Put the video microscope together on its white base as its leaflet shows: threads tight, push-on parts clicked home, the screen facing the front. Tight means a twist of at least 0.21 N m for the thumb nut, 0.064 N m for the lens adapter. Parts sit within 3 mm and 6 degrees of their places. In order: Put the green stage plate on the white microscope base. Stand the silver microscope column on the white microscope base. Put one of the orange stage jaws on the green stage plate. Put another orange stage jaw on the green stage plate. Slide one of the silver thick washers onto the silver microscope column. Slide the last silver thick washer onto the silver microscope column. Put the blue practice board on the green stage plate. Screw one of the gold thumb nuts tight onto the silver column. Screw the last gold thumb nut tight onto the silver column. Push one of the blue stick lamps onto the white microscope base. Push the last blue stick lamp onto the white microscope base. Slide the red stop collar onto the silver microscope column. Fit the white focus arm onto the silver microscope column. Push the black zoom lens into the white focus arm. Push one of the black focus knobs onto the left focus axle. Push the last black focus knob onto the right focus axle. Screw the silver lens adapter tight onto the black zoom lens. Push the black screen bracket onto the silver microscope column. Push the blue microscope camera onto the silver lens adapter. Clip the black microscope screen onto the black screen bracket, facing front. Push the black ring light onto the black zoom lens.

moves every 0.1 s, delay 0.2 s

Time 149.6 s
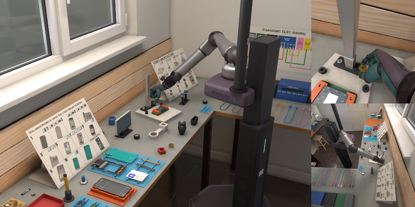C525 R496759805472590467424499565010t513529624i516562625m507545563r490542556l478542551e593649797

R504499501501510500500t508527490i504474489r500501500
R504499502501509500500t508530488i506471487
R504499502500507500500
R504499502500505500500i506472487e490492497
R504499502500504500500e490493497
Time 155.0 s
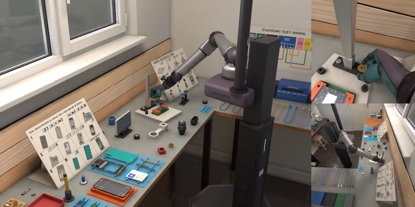C525 R497759806472590467422499563016t515525625i516570625m506543574r490540566l479539559e596651797

Ri500495500
Rt500508498i500494498
Rt502522494i502484494m500500498r500500497l500500498
Rt503531490i504475490m500500497
Rm500500497r500500497l501500497
R500499500500502500500t502530489i504474490m500500497r500500497
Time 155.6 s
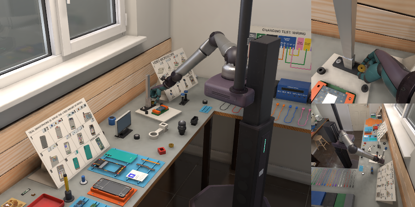C525 R497759806472590467422499563011t515528624i515565625m506543573r490540564l479539558e596651797

R500499500500504500500t502532487i505471488m500500497r500500497l501501498
R501499499500506500500m500500497r500500497l500500498
R501499499500508501500m500500497r500500497l500500498
R501499499500510500500m500500497l500500498
R501499499500511500500m500500497r500501497l500501498
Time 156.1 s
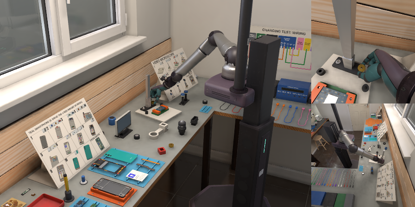C525 R497759806470590468426499567010t515529624i515564625m506543568r490540560l479540554e594649797

R501499499501511500500
R501499499501511500500m500501498l500501498
R501499499500512500500
R501499500500513500500t506531487m500501499r500501499l500501499
R502499499500516500500
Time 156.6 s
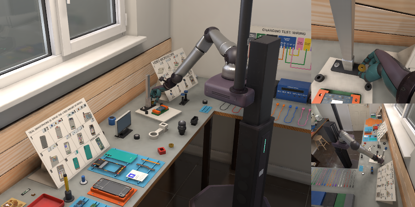C525 R497758806465590473437499578010t512530624i515565625m506544564r490541557l478541551e585642795

R502499499501519500500
R502499499501522500500t509530488i506471487r499502499
R502500499501523500500
R502500499501521500500
R502500499500516500500
